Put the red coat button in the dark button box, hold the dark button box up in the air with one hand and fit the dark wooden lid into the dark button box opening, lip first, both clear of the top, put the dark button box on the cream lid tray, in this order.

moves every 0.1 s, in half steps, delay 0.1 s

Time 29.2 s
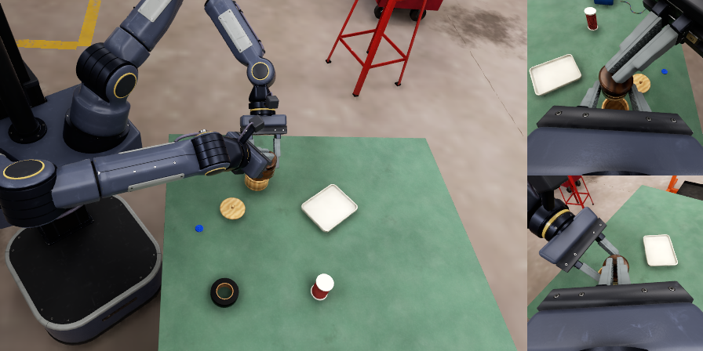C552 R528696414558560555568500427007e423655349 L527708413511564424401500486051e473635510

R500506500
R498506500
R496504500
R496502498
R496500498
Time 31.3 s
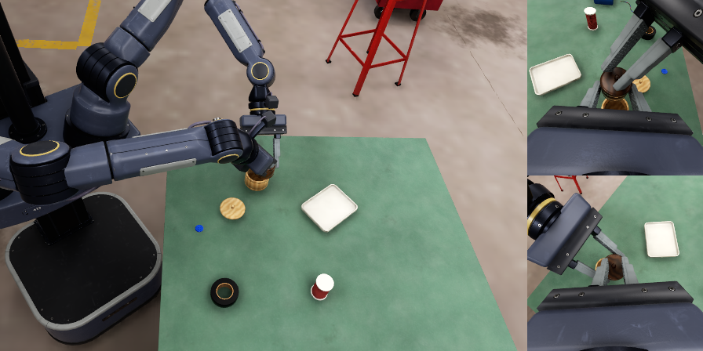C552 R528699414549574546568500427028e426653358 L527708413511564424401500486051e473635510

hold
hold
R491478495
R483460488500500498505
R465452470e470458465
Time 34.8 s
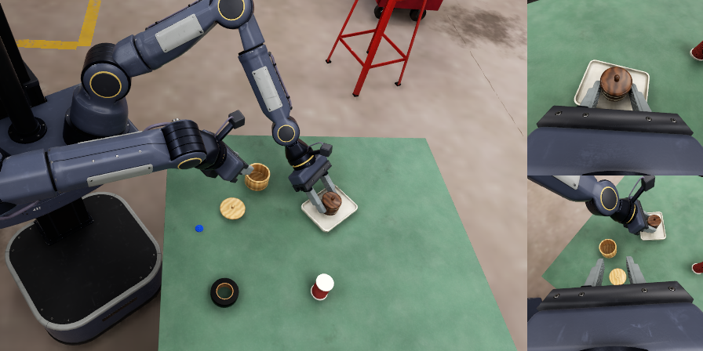C552 R512687399549574546568500427040e411640340 L573729403560564451437500422051e499636472

L498498500
hold
hold
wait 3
L496498502
L496498502502500500512
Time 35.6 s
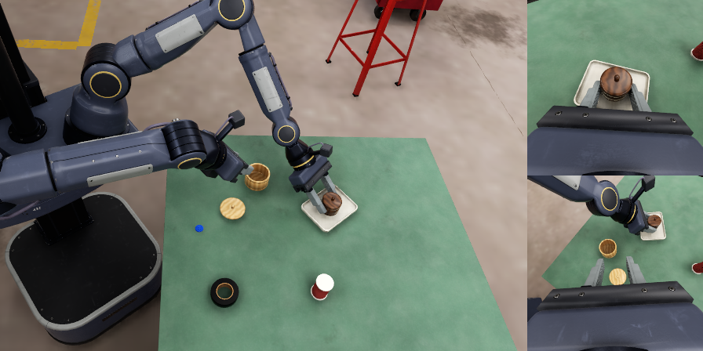C552 R512687399549574546568500427040e411640340 L573729403560564451437500422051e499636472

hold
L498498500500500500500
hold
hold
hold
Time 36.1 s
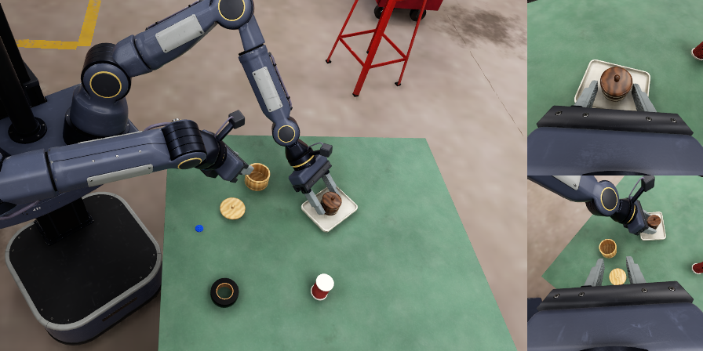C552 R512687399549574546568500427040e411640340 L573729403560564452437500422063e499636472

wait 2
L490478505500500500503
L481458512500500500508
L470440521
L461434530500500500505
L455432533
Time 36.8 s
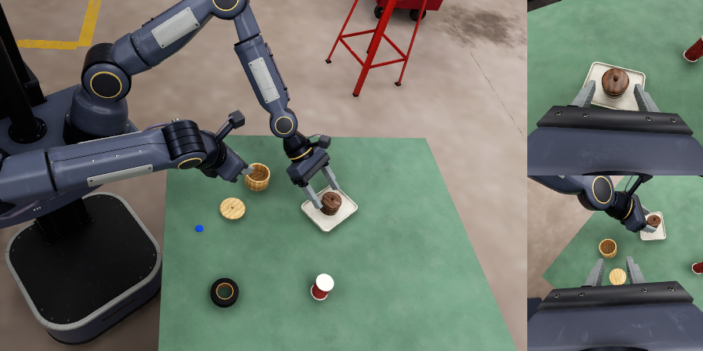C552 R512687399549574546568500427040e411640340 L569720406560564452437500422075e491626476

L455440533
L467454526
L478470518
L489486507
L494494503500500500503
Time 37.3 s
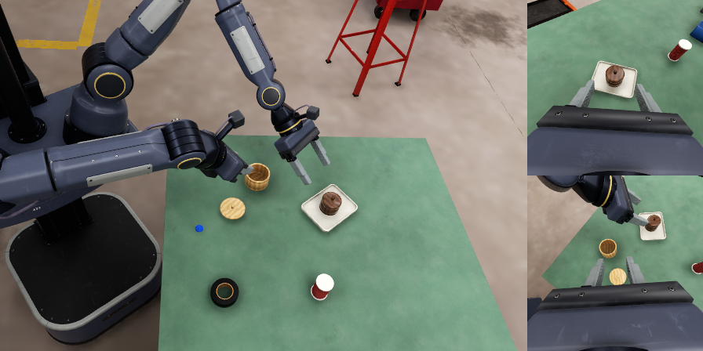C552 R512687399549574546568500427040e411640340 L560708413560564452437500422075e481618480

L498496500
hold
hold
hold
hold
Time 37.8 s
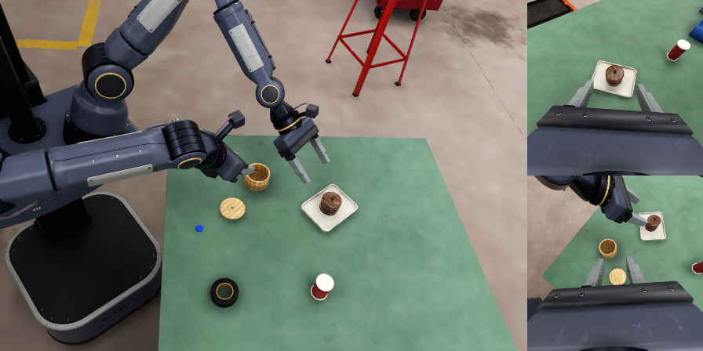C552 R512687399549574546568500427040e411640340 L560708413560564452437500422078e481618480

hold
hold
hold
hold
hold
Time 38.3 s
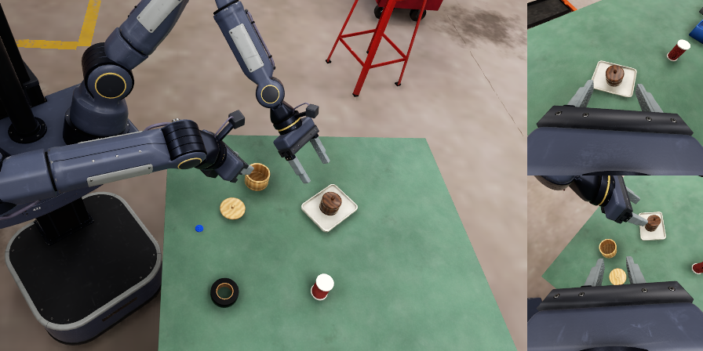C552 R512687399549574546568500427040e411640340 L561708413560564452437500422078e481618480

done
